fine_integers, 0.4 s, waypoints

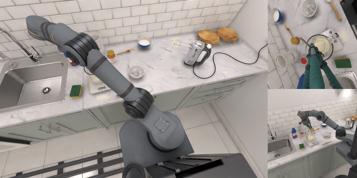R 588 274 1121, 21 -47 -85, -96 -27 -9, 11. Base. Camera 6 153 1638, 50 -12 -86, -24 -97 0
58848,27400,112070,22100,-17245,6932,1127,0,0,0

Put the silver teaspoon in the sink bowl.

58139,28181,109181,22626,-21338,1495,398,0,-2,0
